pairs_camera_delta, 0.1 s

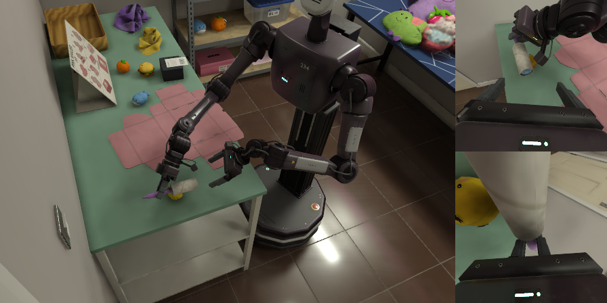R -259 164 1368, -38 93 -3, 36 11 -93, 21. L -59 79 1394, -79 44 43, -6 -75 66, 110. Base. Camera 2015, 4 -66 -75

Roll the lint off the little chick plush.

R: position x=-28 y=+1 z=+16 rotation rx=-4.0 ry=+15.2 rz=+7.7 grip=-20 | L: position x=+0 y=+0 z=+0 rotation rx=-0.1 ry=+0.0 rz=+0.0 | base forward=+0 left=+0 turn_left=+0.0
